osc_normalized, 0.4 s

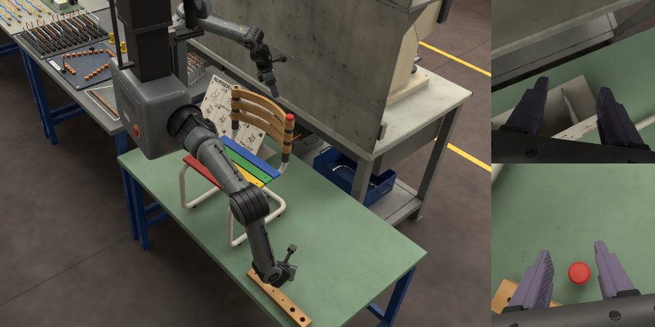R 238 -531 78, 54 46 -70, 63 -78 -3, 48. L 639 154 324, 33 -16 -93, -41 -91 1, 55. Base. Camera -540 -1407 1593, 42 63 -66, 85 -53 3

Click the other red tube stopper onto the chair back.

[-0.021, -0.005, -0.128, -0.021, -0.003, -0.007, -0.01, 0.000, 0.000, 0.000, 0.000, 0.000, 0.000, -0.16, 0.000, 0.000, 0.000]
